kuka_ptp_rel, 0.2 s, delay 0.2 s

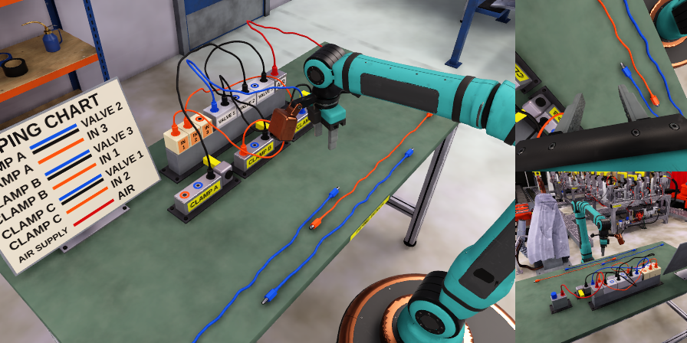R joints -5 -15 113 -6 84 -68, 492 18 154, -2 -10 -99, -96 28 -1, 55. Base. Camera -70 816 908, 53 -51 -67, -70 -72 0

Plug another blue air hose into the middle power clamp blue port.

PTP_REL {A1 -4.23, A2 -1.79, A3 4.20, A4 -5.26, A5 -1.13, A6 -0.58}
